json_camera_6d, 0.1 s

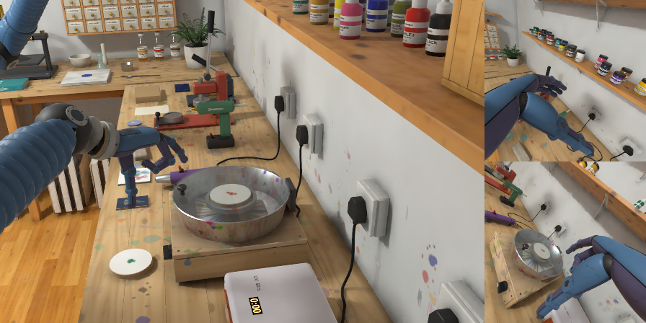R -165 36 935, 29 72 63, 65 -63 41, 85, tips 15 -27 138, 15 111 142, 6 35 80, -9 32 71. L -290 -494 1343, 83 55 4, -23 42 -88, 116, tips 15 27 139, 23 -111 142, 6 -111 142, -11 -111 137. Camera 701, -3 -90 -43
{"right": {"position": [-0.165, 0.036, 0.935], "rotation": [-0.698, -0.292, 0.654, 0.653, -0.635, 0.413], "gripper": 0.085, "thumb": [0.015, -0.027, 0.138], "index": [0.015, 0.111, 0.142], "middle": [0.006, 0.035, 0.080], "ring": [-0.009, 0.032, 0.071]}, "left": {"position": [-0.290, -0.494, 1.343], "rotation": [0.502, -0.723, -0.476, -0.233, 0.417, -0.879], "gripper": 0.116, "thumb": [0.015, 0.027, 0.139], "index": [0.023, -0.111, 0.142], "middle": [0.006, -0.111, 0.142], "ring": [-0.011, -0.111, 0.137]}}

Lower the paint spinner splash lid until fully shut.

{"done": true}
